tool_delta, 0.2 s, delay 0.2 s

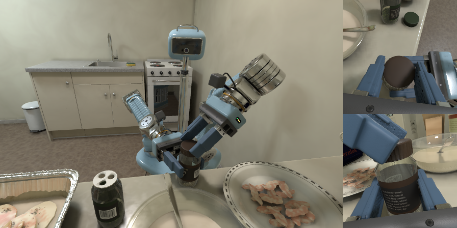R 55 292 338, 51 0 -86, -86 0 -51, 52. L 54 228 340, -68 69 -24, -33 0 94, 47. Camera 1251, 1 41 91, 100 -3 0

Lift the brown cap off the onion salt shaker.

R500500500500500500490 L500500501530499471490
